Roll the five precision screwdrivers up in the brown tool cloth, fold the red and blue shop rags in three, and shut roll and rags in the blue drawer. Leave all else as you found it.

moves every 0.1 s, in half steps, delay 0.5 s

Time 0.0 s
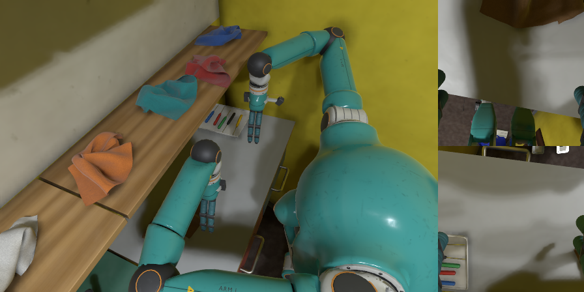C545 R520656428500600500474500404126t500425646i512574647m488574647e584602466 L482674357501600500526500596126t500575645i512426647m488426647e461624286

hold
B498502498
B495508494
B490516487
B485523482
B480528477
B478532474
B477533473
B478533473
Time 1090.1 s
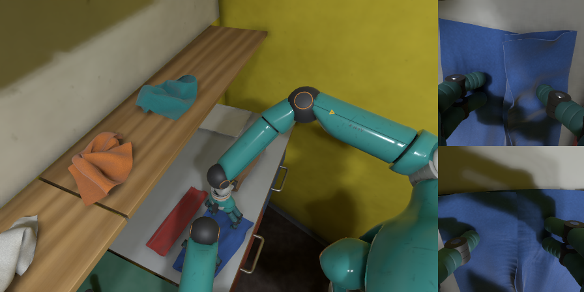C545 R487705365499600501585501448065t500459645i512541646m488540646e545604386 L469704328483598510417480552051t500535646i512467646m488467647e476649248

Li500498500
L504502499m500497500
Ri500498501 L511502494
L516502490
L518502491
L518502491i500498501m500498501
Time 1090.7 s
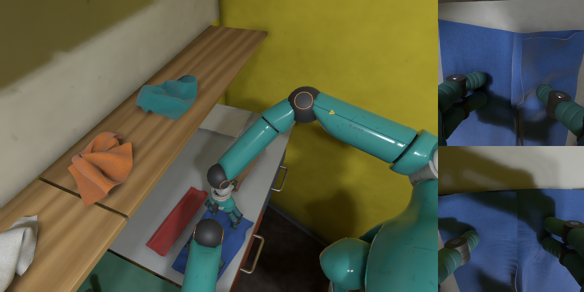C545 R487705365499600501585501448065t500459645i512541646m488540646e545604386 L471704327483598510417481552051t500535646i512467646m488467646e476650246

Ri500498500 L518502491
L513502492
hold
hold
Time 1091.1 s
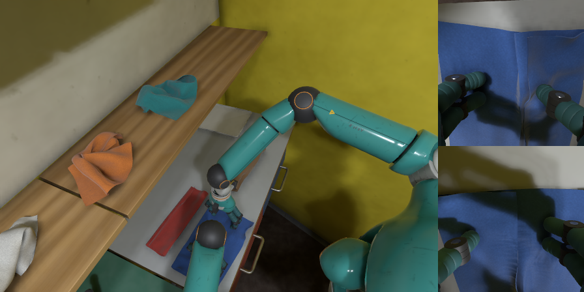C545 R487705365499600501585501448065t500459645i512541647m488540646e545604386 L473704325483598510417481552052t500535646i512466646m488466646e476650245

Li500498500
hold
R500496502 L500496500
R500480502 L500484500
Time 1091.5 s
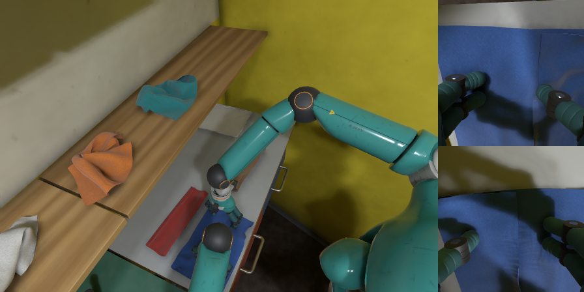C545 R487705365499600501585501448065t500459645i512541647m488540647e545604386 L477704323483598510417480552052t500535646i512466647m488466647e476651244

R500474500 L500478502i500499500m500499500
Ri500501500 Li500501500m500501500
R500498498 L500498500
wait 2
R517496495506498511500t500508500i500491500m500492500 L508494489505496507500t500495500i500505500m500506500
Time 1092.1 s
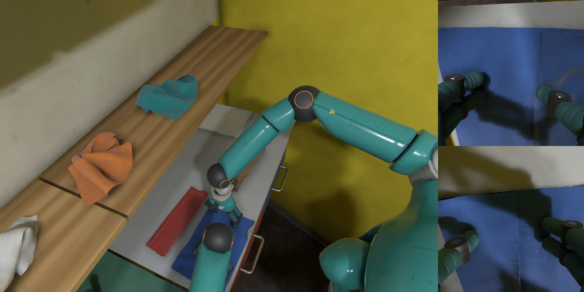C545 R487704365499600501585501448064t500459645i512539647m488540647e546603386 L477703323484598510417481552053t500535646i512465647m488465647e476651244

R536490488511496520500t500502500i500499500m500499500e518442501 L516490478510494514500
R548486481514494525500t500506499i500495499m500495499 L521490471511494518500t500499500i500501500m500502500
R548488481515494523500t500505500i500495500m500495500 L523490471509496518500t500495499i500505499m500505499
R547492483513496520500i500495500e516464503 L521492471508496515500t500499500i500502500m500501500
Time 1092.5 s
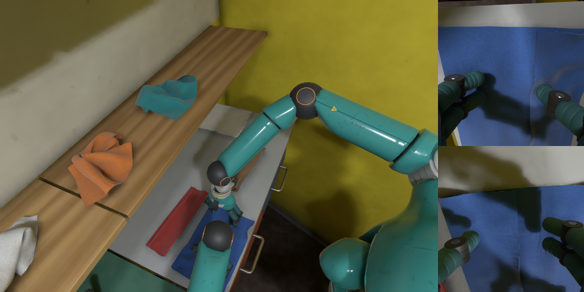C545 R487701365499600501585502448065t500459645i512540647m488540647e546602386 L477701323483598510417481552053t500535646i512465647m488465647e475650244

R545492485513496522500t500504500i500495500m500496500e520486515 L518492475510494516500m500501500
R545498483512494524500t500502500i500499500m500499500e515502519 L520500475509494518500
R545504483512494526500t500507499i500495499m500495499 L523506471509494520500e500504486
R545510483512496524500t500502500i500499500m500499500 L523512471509494518500e496492489
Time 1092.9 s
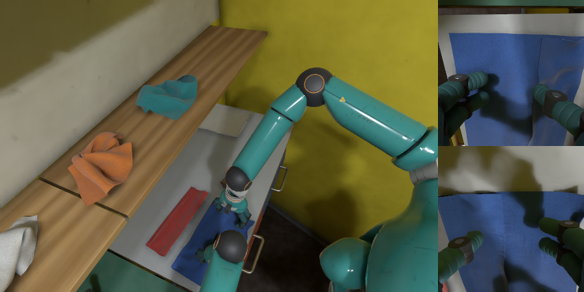C545 R494699362484598510586519452055t500464645i512535646m488536646e549592386 L480699319473595516417469547045t500531646i512469647m488470647e475650239

R543508483514496527500t500506499i500495499m500495499 L521508473509494518500e495484495
R543508483514494527500t500498501i500500501m500499501 L521510473507494517500e496488499
R541512482512494524500 L520514475507496517500e495492505
R522518489508498515500 L512520486504498511500e494488509
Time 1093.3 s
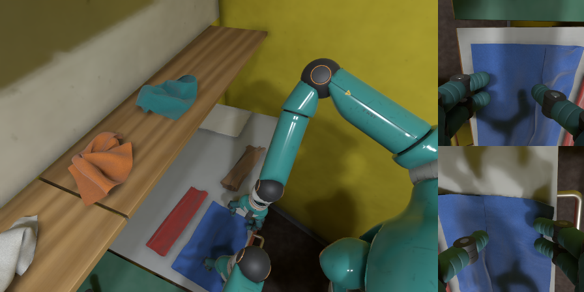C545 R503698359467593517583537458046t500469645i512530646m488532646e553587388 L484698313461590521421456541042t500530646i512471647m488471647e476652234

R507528497t500499500i500501500 L503530494e494484511
R496532501500500502500 L496532501e494482511
R495534503 L496532501e497496506
R500520502 L498518502500500500500e500502502
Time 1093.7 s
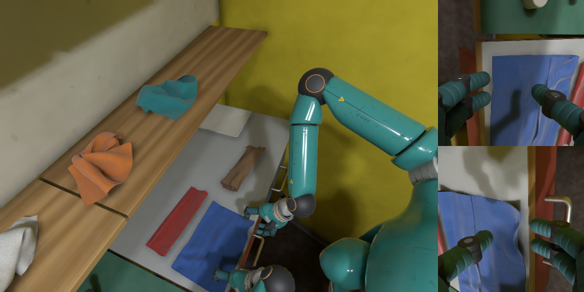C545 R512699355449583524575556465039t500472645i512528646m488528646e553595391 L489700307448582524426442535042t500530646i512471647m488471647e475651233

R500506500 L500506500
hold
hold
L500502500
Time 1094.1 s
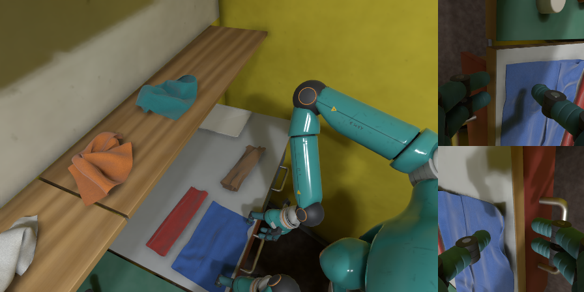C545 R514705354445579525572561467042t500470646i512529647m488529647e550604391 L489706306445580525428440534042t500530646i512471647m488471647e474648235

hold
R498502502 L502504500
R496508501 L504508499
R496514501 L505514497
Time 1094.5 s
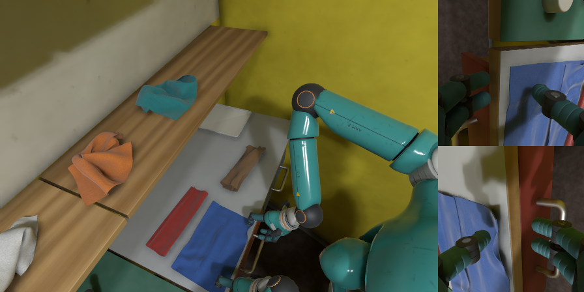C545 R514707354445579525572561467042t500470646i512529647m488529647e550606391 L489707306445580525428439533042t500530646i512471647m488471647e474648235

R496516501 L505516497
R498512502 L502512498
hold
R500502500
L502500500
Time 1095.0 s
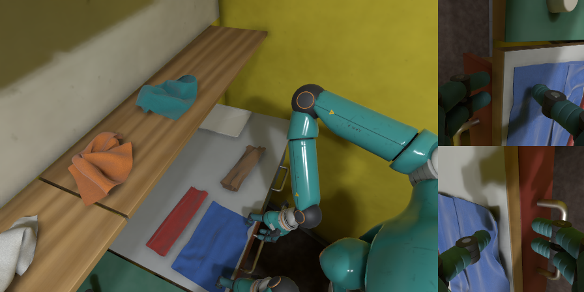C545 R513708355445580525572561467042t500470646i512529647m488529647e550606391 L489708306445580525428440533042t500530646i512471647m488471647e474649235

hold
hold
L500502500
R500502500
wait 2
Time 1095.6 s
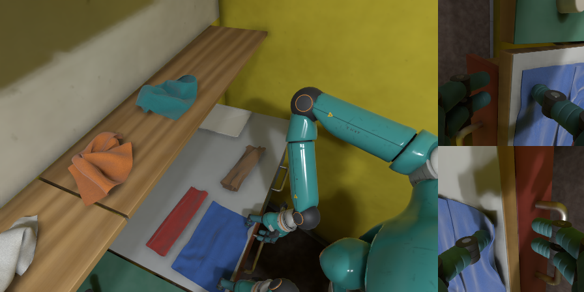C545 R513710355445579525572561467042t500470646i512529647m488529647e550609391 L490710306445580525428439533042t500530646i512471647m488471647e475650235

R500504500 L498502500
L498504500
hold
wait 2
L500502500
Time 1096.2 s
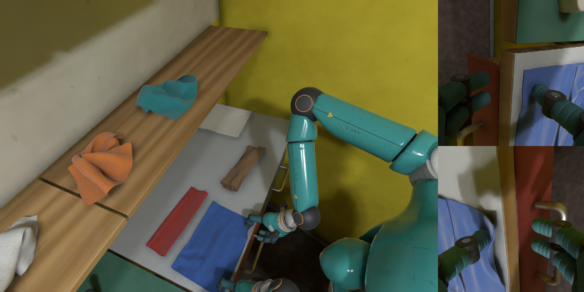C545 R513710355445579525572561467042t500470646i512529647m488529647e549609391 L490710306445580525428439533042t500530646i512471647m488471647e475650235

Rt500501500 L500504500
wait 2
R507502497t500502500 L507502497e499496506
R513502494 L515502492e496492510
R517502493 L522502491e498492514
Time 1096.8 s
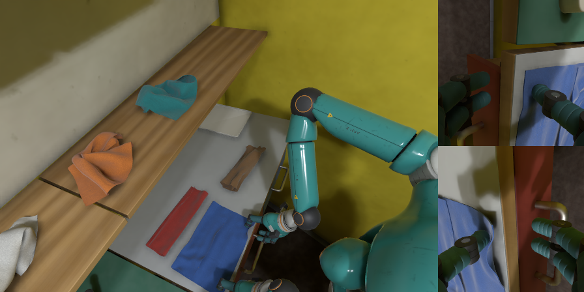C545 R513710355445579525572561467043t500469646i512529647m488529647e549609391 L490711306445580525428439533042t500530646i512471647m488471647e475651235

R517502493 L522502491t500497499e498494514
R517502493t500503499 L522502491e498494514
R517502493 L520502491t500496499e498496512
Rt500504499 L513502494e499498508
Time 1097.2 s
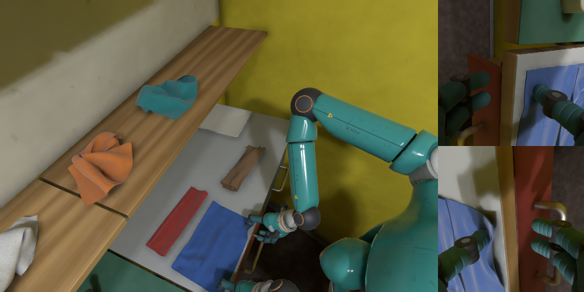C545 R513710355445579525572561467043t500469646i512529647m488529647e549609391 L491711305445579525428439533044t500532646i512471647m488471647e475650235

hold
Lt500496500
Lt500495500
Rt500501500i500496500m500495500 Lt500499500i500505500m500505500
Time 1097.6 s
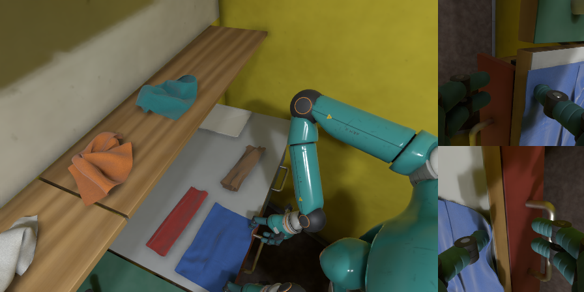C545 R516710353445579525572561467043t500468646i512529647m488529647e549611391 L495711304445579525428439533044t500532646i512471647m488471647e475649238

Rt500500501i500495500 L498500502t500500499m500506500e495492503
R498500502t500500501i500495500m500494500 L496498501t500501500i500506500m500506500e493482507
R493498503t500501500i500495500m500494500 L493496503i500506500m500506500e493478509
R493496503t500501500i500495500m500494500 L493496503i500506500m500506500e493478507
R493496503i500495500m500494500 L493496503i500506500m500506500e495486505
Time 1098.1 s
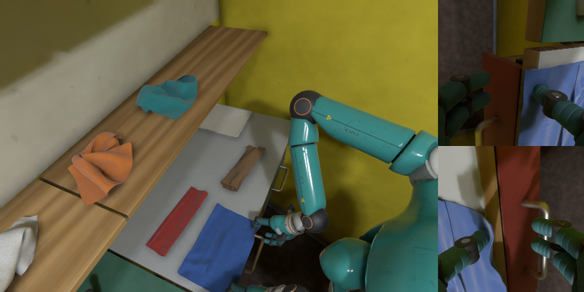C545 R518710353445579525572561467042t500469645i512529647m488529647e549611391 L497711303445579525428439533043t500531646i512471647m488471647e475649240

R494496501i500495500m500494500 L495496503i500506500m500506500e496492501
R496496501i500495500m500494500 L495496503i500506500m500506500
R495496503i500495500m500494500 L496496501i500506500m500506500
R495496503i500495500m500494500 L496496501i500506500m500506500
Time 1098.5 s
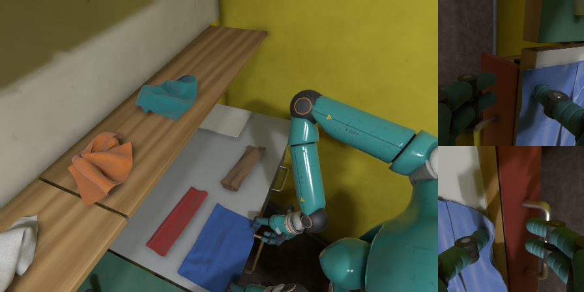C545 R517710353445579525572561467036t500469646i512523647m488521647e549611391 L496711303445580525428439533037t500532646i512478647m488479647e474646241

R495496503i500495500m500494500 L496496501i500506500m500506500
R496496501i500495500m500494500 L495496503i500506500m500506500
R496498501i500495500m500494500 L495496503i500506500m500506500
R496496501i500494500 L495496503t500497500i500502499m500503499
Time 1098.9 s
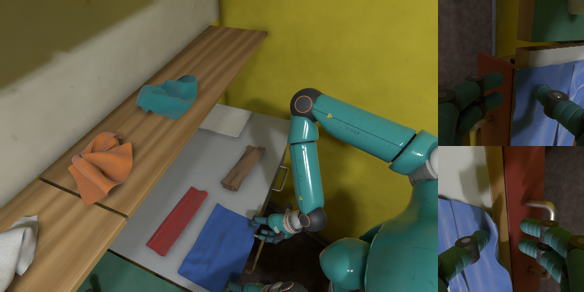C545 R516709353445579525572561467029t500469646i512517647m488514647e549609391 L495710304445580525428439533030t500532646i512485647m488486647e473644242

R495496503i500494500 L496498501t500492499i500504498m500504498
R496498501t500503499i500499499m500498499 Lt500495500i500506500m500505500
Rt500507498i500497498m500495498 L498498500t500495500i500504500m500504500
R500500500t500505500i500495500m500496500 Lt500496500i500504500
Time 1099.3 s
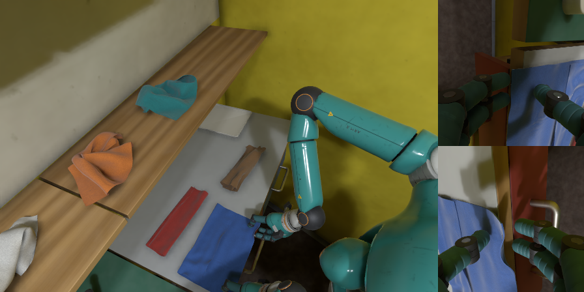C545 R515708354445580525572561467023t500469646i512511647m488508647e550608391 L494709304445580525428440533023t500532646i512492647m488493647e472643241

Rt500504500i500497500 Lt500495500i500502500
Rt500503501i500496501 Lt500495500m500501500
Rt500504500i500497500m500499500 Lt500495500
Rt500504500 Lt500495500
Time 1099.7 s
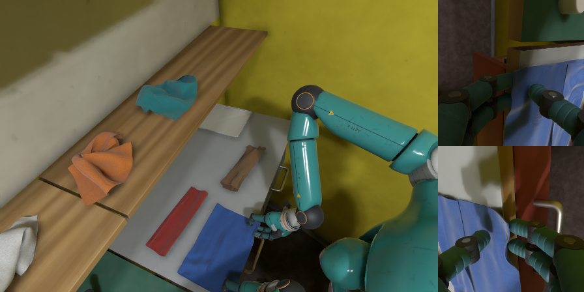C545 R514708354445579525572561467017t500471645i512506646m488504647e550607391 L493709304445580525428439533012t500527645i512497647m488498647e472642241

Rt500505500 Lt500495500
Rt500505500 Lt500495500
Rt500505500 Lt500495500
Rt500505500 Lt500495500
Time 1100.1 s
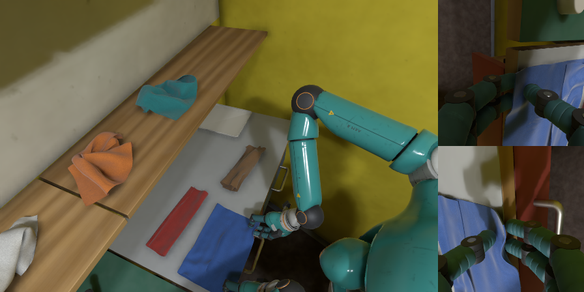C545 R514708354445579525572561467008t500476645i512502647m488501647e550607391 L493708304445580525428439533005t500521645i512499647m488500647e472642241

Rt500505500 Lt500494500
Rt500505500 Lt500493500
Rt500505500 Lt500497499i500503499
Rt500506500 L500502500t500493497i500506498m500504498
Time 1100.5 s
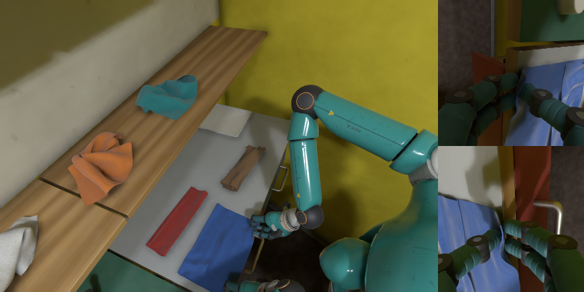C545 R514708354445579525572561467001t500482645i512500646m488500647e550607391 L493708304445580525428439533000t500516646i512499647m488500647e472642241

Rt500503499i500498500m500498499 Lt500490495i500508496m500507497
Rt500507497i500495498m500495498 Lt500488495i500509496
Rt500510495i500492496m500493496 Li500508496m500507497
R500502500t500511495m500493496
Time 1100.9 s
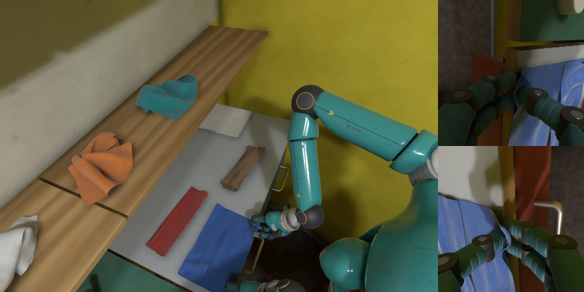C545 R514707354445579525572561467000t500486646i512501647m488501647e550607391 L493708304445579525428439533000t500513647i512498648m488499647e472642241

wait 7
R498492502499500496500t500511495i500492496m500492496 L498492502499500496500t500487494i500509495m500508496
R496484501497500491500t500514494i500491495m500491495 L495482503497500491500t500485493i500510495m500509495
R496478501495500491500 L493474505495500491500i500510495
R493478503495500491500i500490495 L493474507495500491500
R489476506494500487500m500491496 L489474508494500487500
R483472507493500483500 L480472509493500483500
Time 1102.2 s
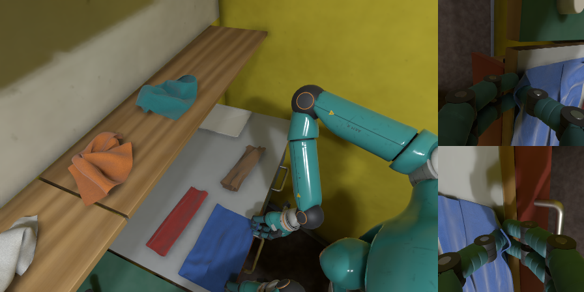C545 R514707354445580525572561467000t500488646i512500646m488500646e550607391 L493708304445580525428440533000t500513646i512499647m488500647e472642241

R481470507491500480500 L476470510491500480500
R478472509491500478500 L476472510491500480500e491456491
R476476512489500478500 L474476512489500478500
R469478515487500478500e506460485 L467478515488500476500
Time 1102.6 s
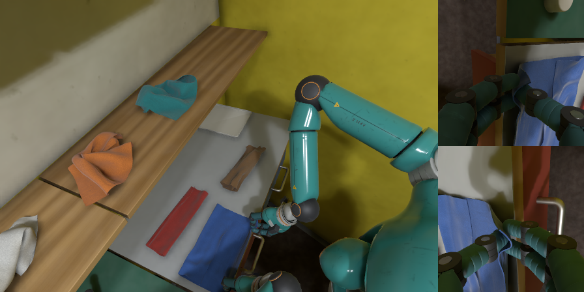C545 R513703355451584523576554465000t500489645i512500646m488499646e552600392 L492703306451584522424446535000t500512646i512501646m488500646e471638240

R465478517488500476500e505478493 L465478517488500476500
R465480515490500476500e501490494 L465480517490500476500
R465488515488500474500 L463488516488500474500m500509495
R463492516488500474500 L461492518488500474500
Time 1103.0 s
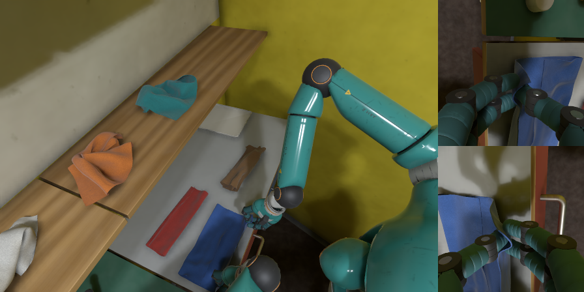C545 R509697357464592518583540462000t500489645i512500646m488499646e554588390 L487697308463591517417460538000t500512646i512501646m488501646e469629237

R463498516486498471500 L463498518488500474500
R465498517488498474500 L463498518488500474500
R467504515490500476500 L463504516490500476500
R467514515491500480500e472546487 L467512517491500480500
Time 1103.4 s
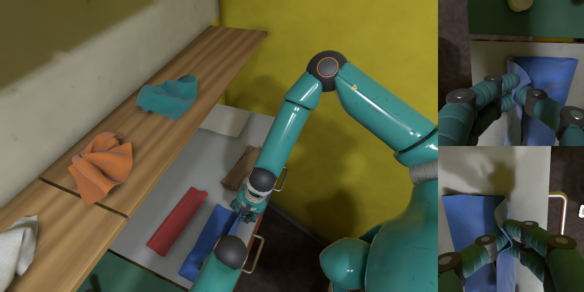C545 R502693360480598510589522459000t500489645i512500646m488499646e555582388 L480693311481598509411479541000t500512646i512501646m488501646e468623236

R467518515491500482500e468548483 L467516515493500483500
R467518515491500482500 L467518515492500485500
R471522514492500485500 L470522513492500487500
R476526510494498487500 L474526512494500487500
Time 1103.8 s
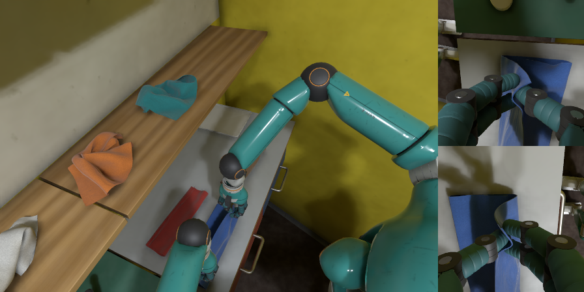C545 R495692363500600501591500458000t500489645i512500646m488499646e552590388 L472692315501600500409501541000t500512646i512501646m488501646e468622240

R478530511496498489500 L478530511494500489500
R480528509495500491500 L480528509494500489500
R489518506497500493500 L487518506
hold
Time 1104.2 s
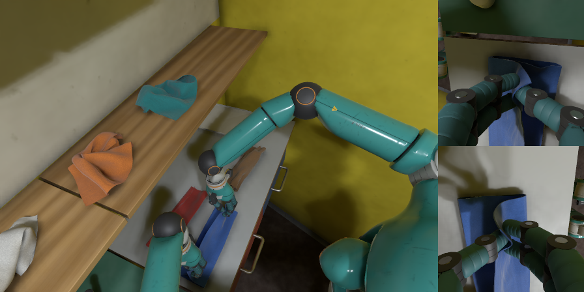C545 R489696366514599493590484459000t500489645i512500646m488498646e545601385 L466696318514599494410515541000t500512646i512501646m488501646e469625247

hold
R500500500
hold
hold
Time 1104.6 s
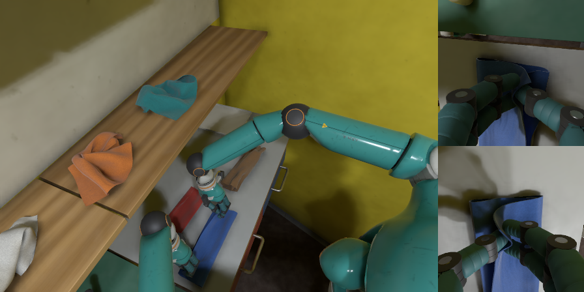C545 R485701368522597489588475460000t500489645i512500646m488498646e540613379 L461701320523597490412525540000t500512646i512501646m488501646e472630256

Ri500491496m500492496
R500498500502500502500t500505497i500500499m500501499 L498498500t500494496i500499498m500499498
Rt500491500i500517501m500518501 L498498502t500508499i500482501m500482501
R498498502t500481500i500527500m500528501 L498498502t500518500i500473501m500473501
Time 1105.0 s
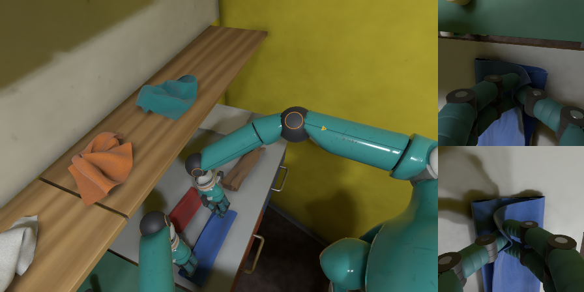C545 R484701368523597490588475460000t500489645i512500646m488498646e539614378 L461702320522597490412524540000t500512646i512501646m488501646e473630257

R498498502t500480501m500524501 L500498502502500502500t500520501i500477501m500478501
R498498500500500502500i500518500m500518500 Li500483500m500483500
Rt500495500i500509500 L498498500t500505500
R498498500502502502500 L498498500500500502500
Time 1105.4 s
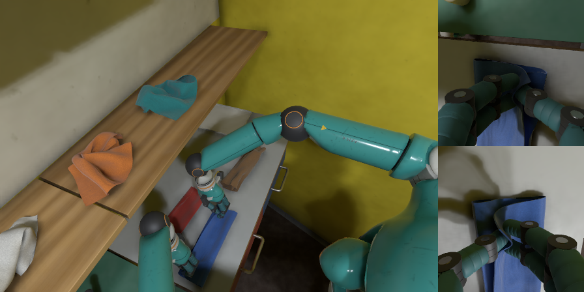C545 R484701368522597490588476460000t500489645i512501646m488500646e539614379 L461702320522597490412524540000t500511645i512499646m488499645e473630257

hold
R500496502502500502500 L500498500502500502500
R500492502501500504500 L500492500503500505500
R500486502503500509500 L500486500505500509500
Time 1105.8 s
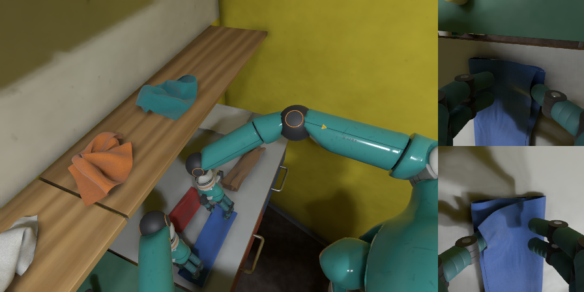C545 R484701368521597490589477460041t500469646i512527647m488527647e540613379 L461701320521597491411523540040t500531645i512473647m488473646e472630257

R500482500505500509500 L500482502505500509500
R500482500505500509500e509466507 L498482502505500509500
R498482500505500509500 L498482502504500511500
R500484500505500509500 L498482500505500509500
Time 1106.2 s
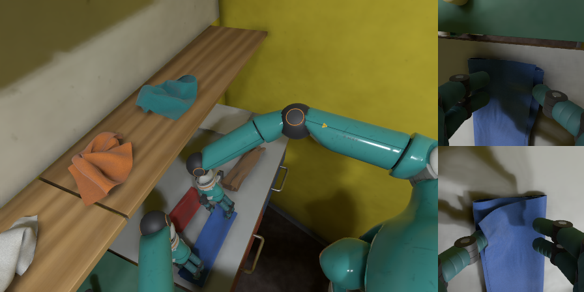C545 R484700368519598491589479459044t500469646i512530647m488530647e540612379 L460701320520598491411521541044t500531645i512470647m488470646e472629256

R500490500503500507500
L500496500500500502500
hold
hold
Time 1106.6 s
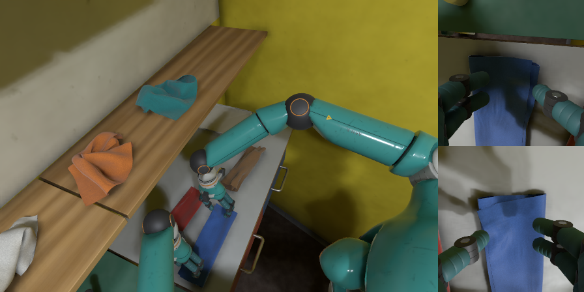C545 R483697369513599494590486459044t500469646i512530647m488530647e542607382 L460697321513599495410514541044t500531645i512470647m488470646e471627253

R514496502503500507500t500504500i500496500m500496500 L504498499502500502500
R530492505506500513500t500504499i500498499m500497499 L508496499503500505500
R547486508511500522500t500503500i500497500m500497500 L514494498503500507500
R556486507512500526500t500504499i500497500m500497500 L518496499503500507500
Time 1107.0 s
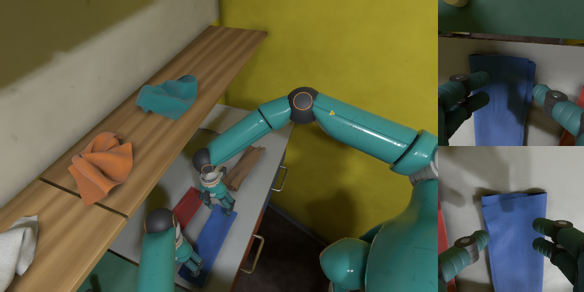C545 R483695369509600496590490459044t500469646i512530647m488530647e543603383 L460695321509599496409510541044t500531645i512470647m488470646e470625251

R562484506512500528500t500508498i500494499m500494499 L518494499505500509500
R564486506512500526500t500502500i500499500m500499500 L518494499505500509500
R567492513515502523500t500497501e554464529 L518492499505500509500
R568500521515502521500i500502501e560496544 L518492499505500509500
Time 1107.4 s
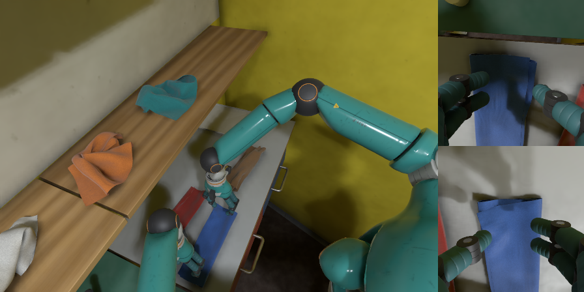C545 R487694370502600499591498458039t500472645i512528646m488527646e547599386 L461694321507600497409507541044t500531645i512470647m488470646e470624250

R568508531515504519500e558510544 L516494499505500509500
R569510535516504517500t500499500e557514539 L518492501503500509500
R571516538518504515500e562532546 L518494499503500509500
R569516539518504515500e565542547 L518496499503500509500
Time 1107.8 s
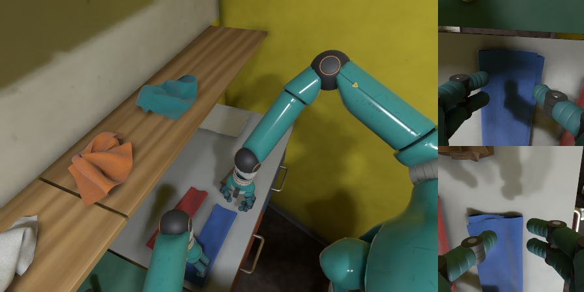C545 R499691372481598509589521459031t500476644i512524646m488524646e558584392 L465693320500600500409500542044t500531645i512470647m488470646e469623247

R566512541518504517500 L520496503503502507500
R567512539518504517500 L523496508503502505500
R569516537518504517500e572548534 L525498508503502505500
R567514539518506517500e576552530 L523498508503502507500
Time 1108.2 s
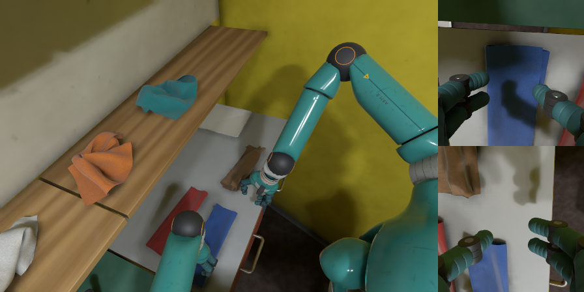C545 R514692378469593521584537460036t500473645i512526647m488525646e571585401 L468692320494600503409493541044t500531645i512470647m488470646e469622245

R567514539518506515500e579548527 L525498510503502507500
R565520539518504515500e578552518 L525498510503502505500
R555536537516504517500 L525500508501502504500
R545552534514506516500 L523498508503502505500
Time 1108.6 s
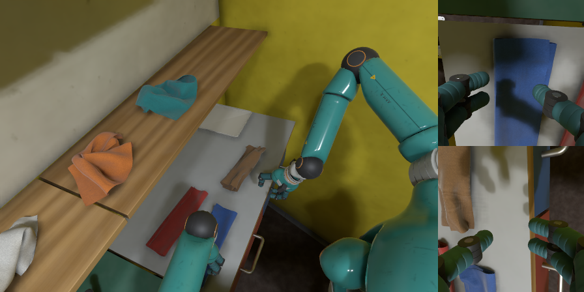C545 R529695387459585533577552464036t500473645i512526647m488525646e585593410 L473691321489599505410488542044t500531645i512470647m488470646e469621245

R540564531514506514500 L523500508503502505500
R535566532514506514500e520574503 L523500508503502507500
R537566532514506516500 L523498508501502506500
R538562530512506516500 L523498508501502504500
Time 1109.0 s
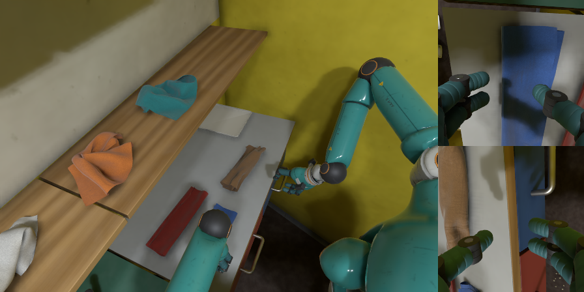C545 R543699396451575545569565468036t500473645i512526647m488525646e602604415 L478690323485599508411483543044t500531645i512470647m488470646e469621247

R531548523510504512500 L519498507501502504500
R520534515507502507500 L514500504
R511518508
L502500500502500500500
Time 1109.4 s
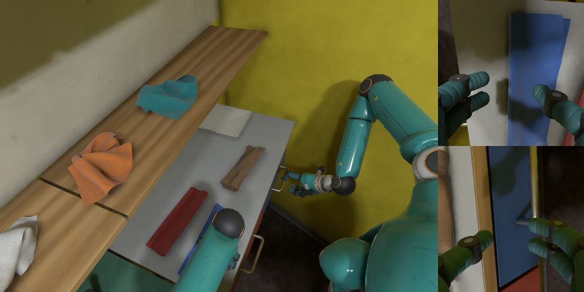C545 R551712403445564554560575472036t500473645i512526647m488525646e607618416 L483690325481598510413478544044t500531645i512470647m488470646e470621249

R500500500 L500500500
hold
R498500502t500504500i500496500m500497500
R495506507i500495500m500496500
